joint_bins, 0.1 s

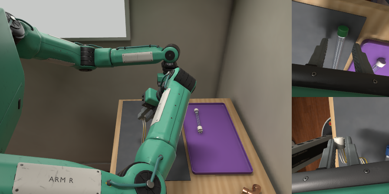R joints 63 -4 -70 69 -88 95 -16, 493 179 113, -51 27 -81, 85 1 -53, 18. L joints 39 42 -33 81 66 -95 104, 631 371 33, -2 -25 -97, 100 -8 0, 46. Torso joints 660. Camera 416 -518 695, 10 81 -58, 99 -13 -1

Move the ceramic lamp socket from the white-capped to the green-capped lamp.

128 128 128 128 128 128 128 1 127 127 128 127 127 129 127 106 128
